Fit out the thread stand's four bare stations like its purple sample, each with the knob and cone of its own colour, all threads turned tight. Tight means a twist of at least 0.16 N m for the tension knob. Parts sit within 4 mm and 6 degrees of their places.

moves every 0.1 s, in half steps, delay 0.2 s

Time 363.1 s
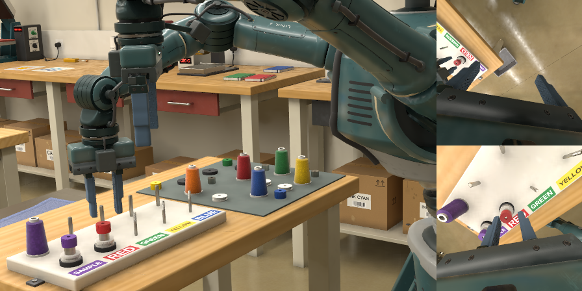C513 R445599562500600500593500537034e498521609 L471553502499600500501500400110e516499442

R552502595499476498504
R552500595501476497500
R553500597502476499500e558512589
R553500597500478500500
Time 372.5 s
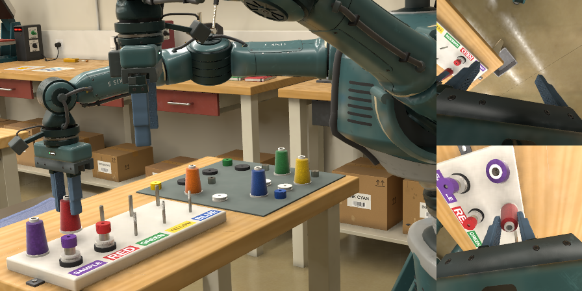C513 R425602572501600500422500562032e494538599 L471553502499600500501500400110e516499442

R498508501
R500506500498500501512
hold
hold
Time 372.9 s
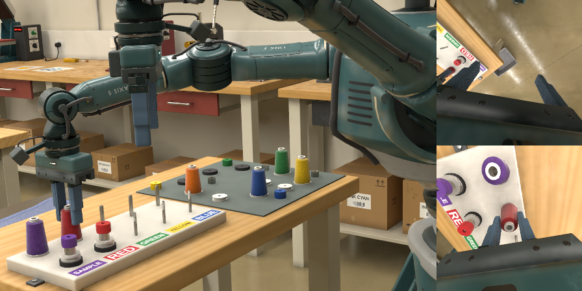C513 R425606572501600500422500562032e494540598 L471553502499600500501500400110e516499442

hold
hold
hold
R500480500
R499460503
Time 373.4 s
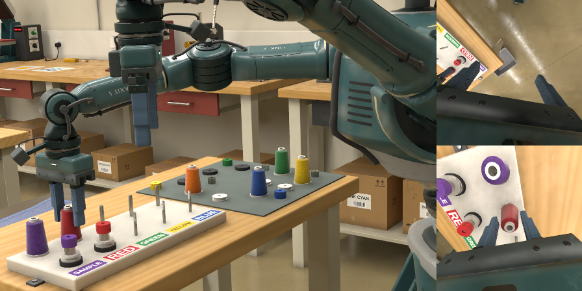C513 R425607572500600499422500562044e494540599 L471553502499600500501500400110e516499442

R504440511500498500500
R514436527502496499500
R525454557500492500500
R538482584500488500503e527466600
